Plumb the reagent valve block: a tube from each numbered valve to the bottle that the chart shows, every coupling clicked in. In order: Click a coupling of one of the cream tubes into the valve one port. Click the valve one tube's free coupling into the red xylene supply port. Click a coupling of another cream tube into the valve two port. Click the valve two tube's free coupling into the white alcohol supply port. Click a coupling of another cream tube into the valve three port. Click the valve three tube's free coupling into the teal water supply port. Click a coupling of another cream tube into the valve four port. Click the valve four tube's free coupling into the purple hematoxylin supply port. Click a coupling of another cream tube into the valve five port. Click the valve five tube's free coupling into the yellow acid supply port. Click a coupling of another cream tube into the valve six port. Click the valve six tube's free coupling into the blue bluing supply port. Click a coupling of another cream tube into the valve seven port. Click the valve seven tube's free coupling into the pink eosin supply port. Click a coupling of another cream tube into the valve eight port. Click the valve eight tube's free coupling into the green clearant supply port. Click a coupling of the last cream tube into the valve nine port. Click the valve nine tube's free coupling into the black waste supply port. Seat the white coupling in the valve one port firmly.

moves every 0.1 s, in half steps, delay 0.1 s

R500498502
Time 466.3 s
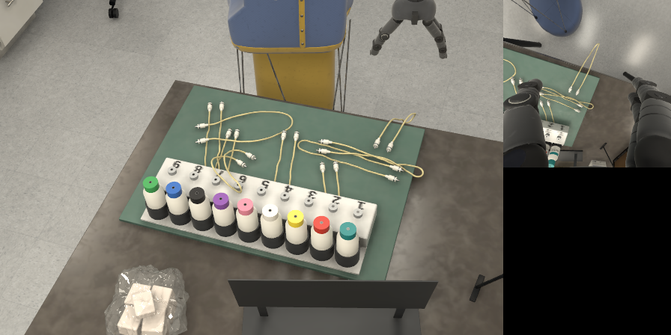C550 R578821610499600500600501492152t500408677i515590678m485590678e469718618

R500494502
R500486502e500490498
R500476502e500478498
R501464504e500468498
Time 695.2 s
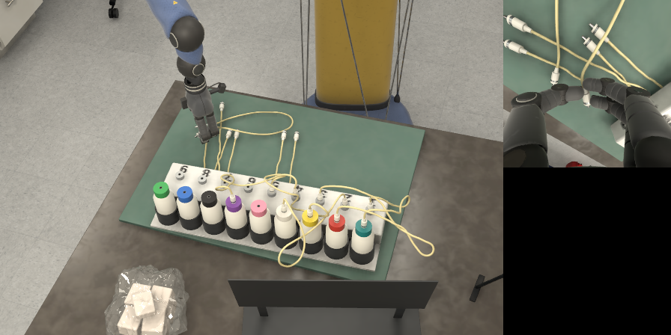C550 R432874591500600497541497409002t500484658i515502660m485515659e383749683

R461512484502500499500
R453516483503500501500
R453518481
R458520483501500502500
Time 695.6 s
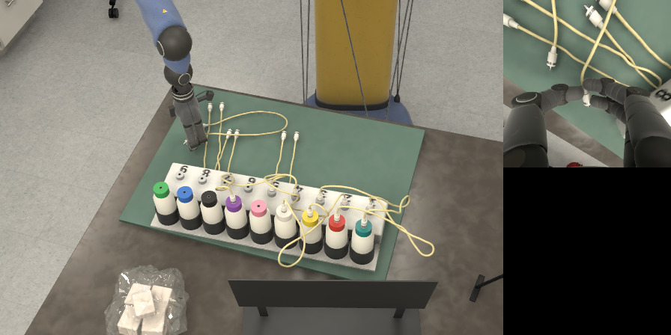C550 R423877587501600498541498409002t500484658i515502660m485516659e383751682

R471524489503500501500
R485524496t500506497i500496497e512508482
R495514498t500502498i500502498m500499499e508506488
Rt500496501i500513500m500504500
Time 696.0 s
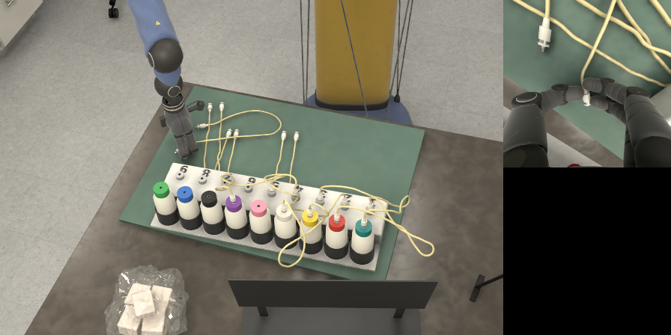C550 R417883585500600500541500409002t500484658i515502660m485516659e385753680

Rt500491502i500517500m500507501
Rt500491501i500518501m500508501
Rm500505501
hold
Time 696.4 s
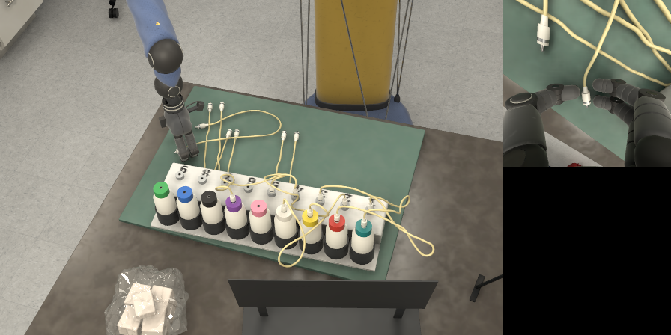C550 R416883585500600500541500409023t500476659i515520660m485522660e385753680

Ri500502500
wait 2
R501494502
R498486501t500501500
R496474500
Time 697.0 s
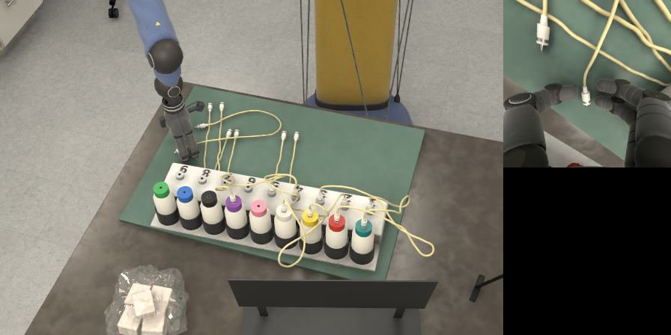C550 R416883585500600500541500409026t500474658i515523660m485523660e385753680

R492460497
R487448495
R484442494
R484442494
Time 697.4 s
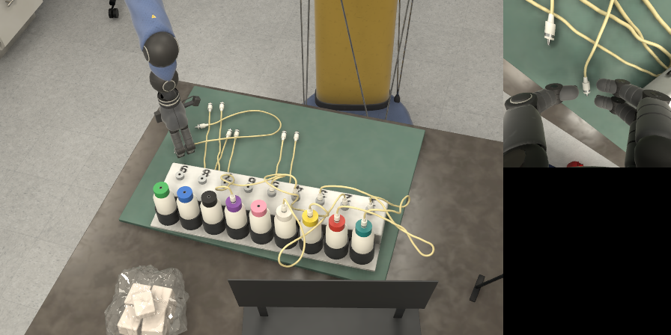C550 R414875584500600499541499409026t500475658i515523660m485523660e384750682

R489454496e505482496
R495468498e509484490
R500484500e507496491
hold
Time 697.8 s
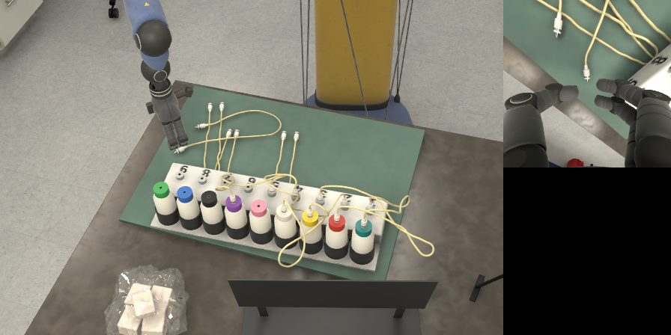C550 R411866582500600500541500409026t500475658i515523660m485523660e384745683

hold
hold
hold
R514508507500494500500
R523520514500488500500
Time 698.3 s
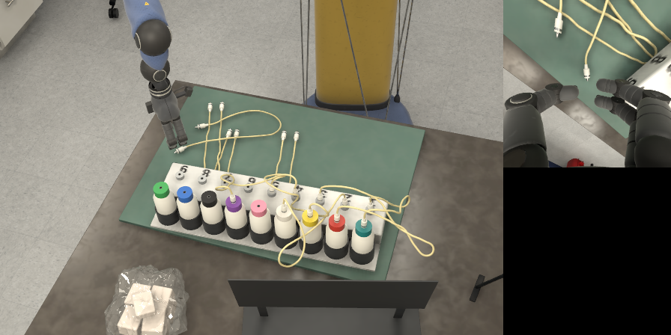C550 R411866582500600500541500409026t500475658i515523660m485523660e384745683

R527532517500484500500
R527538517500482500500
R521540513501486502500
R511536506498492501500
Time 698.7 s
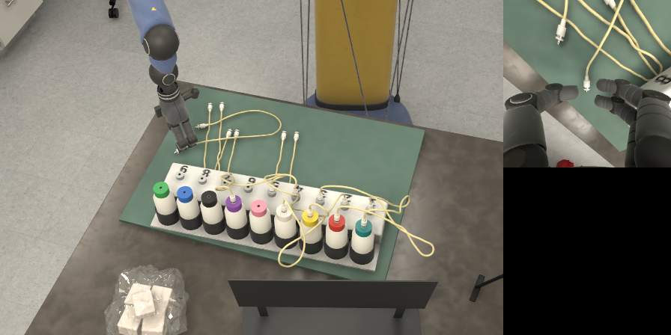C550 R416873585500600500551500414026t500475658i515523660m485523660e384748682

R505530502
R502526504500500500500
R503520501e506512489
R503516503t500504500i500496500m500496500e505506491
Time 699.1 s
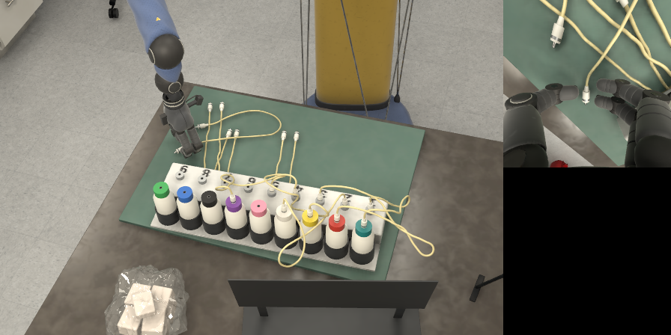C550 R417881586500600500554500416026t500475658i515523660m485523660e385752681

R502510504t500505500i500495500m500495500
R502506504i500495500m500495500
Rt500503500i500495500m500495500
R501500502t500503500i500495500m500495500
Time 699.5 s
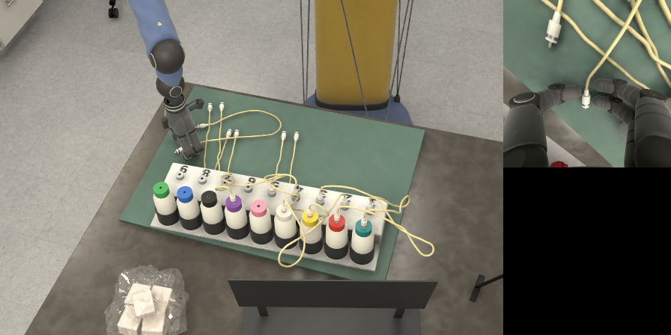C550 R417884586500600500554500416017t500480658i515519660m485519660e385753680

Ri500495500m500495500
Rt500503500i500495500m500495500
Rt500504500i500495500m500495500
Ri500495500m500495500
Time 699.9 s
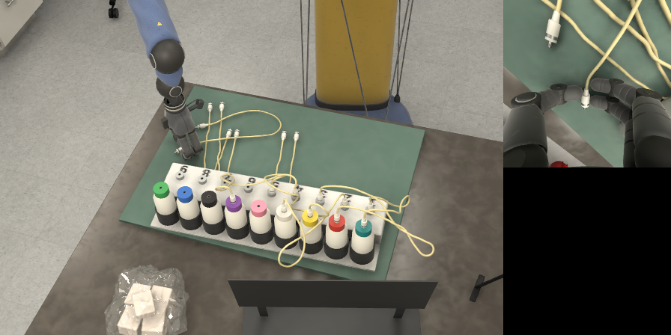C550 R417884586500600500554500416010t500482658i515514660m485515660e385753680

Rt500499500i500495500m500501500
R502498504t500498500i500495500m500501500
Ri500495500
Ri500495500
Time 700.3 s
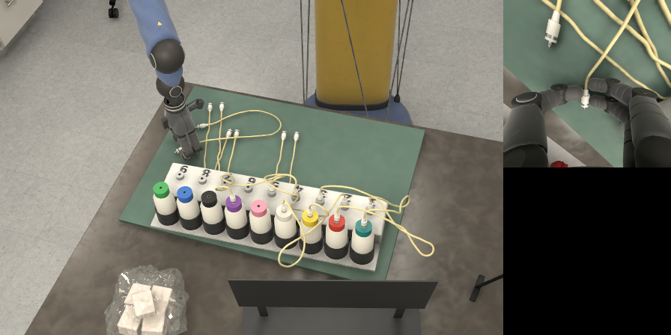C550 R417884586500600500554500416007t500482659i515509660m485514660e385753680

Ri500495500
Rt500504498i500498498m500497498
Rt500508497i500496497m500494498
R502496504t500511495i500494496m500492496
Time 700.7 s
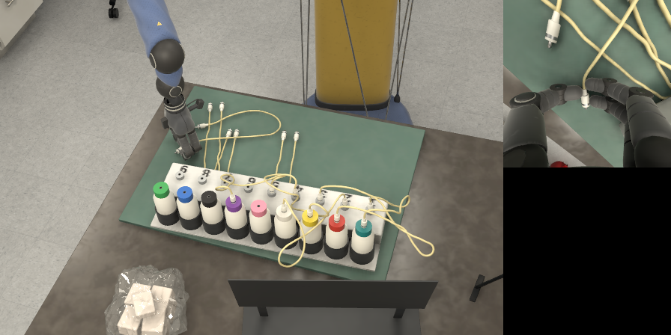C550 R417884586500600500554500416006t500482659i515506660m485514660e385753680

R503490503
R503484501t500507497i500495497m500493497
R503474501t500504498i500497498m500495498
R503468503t500503499i500498499
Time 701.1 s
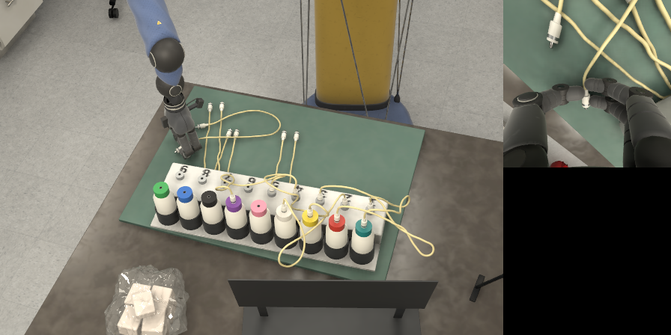C550 R417883586500600500554500416002t500485658i515505659m485514660e385752680

R503460503i500497499
R503456501m500495498
R500470500t500504498
R501490502
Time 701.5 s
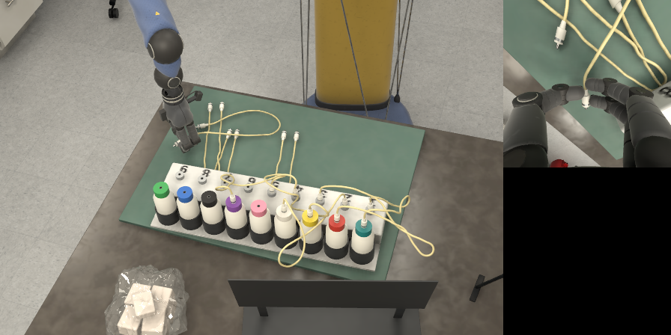C550 R417875586500600500554500416003t500484658i515506660m485514660e384749682

hold
hold
hold
hold
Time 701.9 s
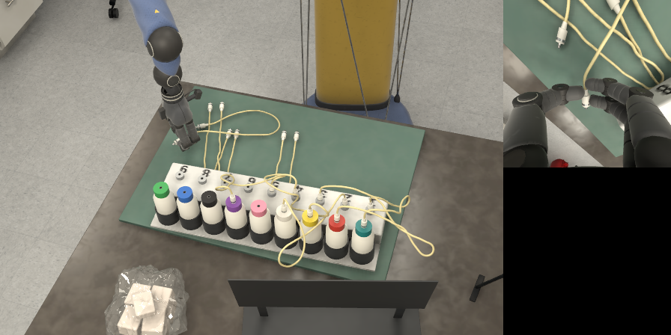C550 R417874586500600500554500416003t500484658i515506661m485514660e384749682

R503474503t500506497i500495497m500493497
R503454501e500480504
R500434500498500501500e498472510
R503424501496500500500t500507497i500495497e493474518
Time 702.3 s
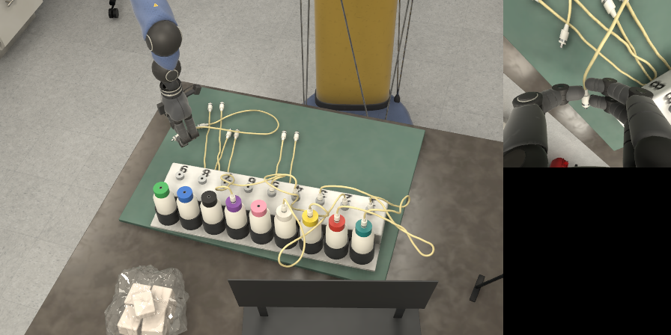C550 R417868586500600500554500416002t500485658i515506660m485513660e384746683

R507418497482502499500e476480545
R509420492471508498500t500507496i500494496e462490569
R513436490466518493500m500492496
R519456488465528489500
